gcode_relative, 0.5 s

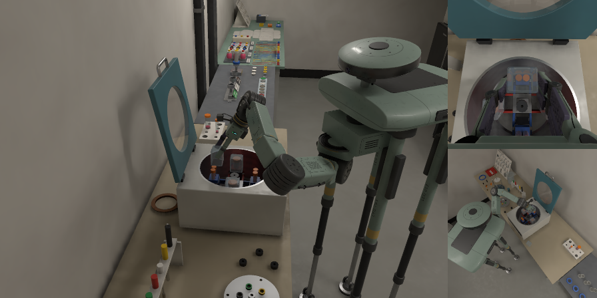R 572 -257 273, 44 -24 -87, -47 -88 0, 52. Base. Camera 1007 921 1036, -31 -80 -52, -93 36 0

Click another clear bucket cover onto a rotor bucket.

G91 G1 X11.7 Y-7.1 Z-32.6 A-0.1 B0.2 C0.0 S40.2
